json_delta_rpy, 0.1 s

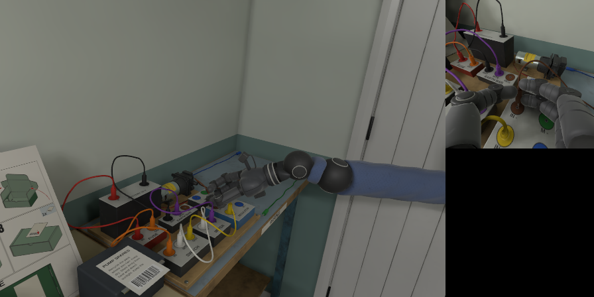R 870 -201 891, 87 -3 -50, -3 -100 0, 3, tips 0 -16 158, 15 8 160, -15 13 160. Base. Camera 742 553 1304, 13 -94 -33, -98 -16 8

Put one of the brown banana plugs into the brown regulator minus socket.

{"arm": {"position": {"x": -1.0, "y": 0.3, "z": -0.1}, "grip": 0.00}}
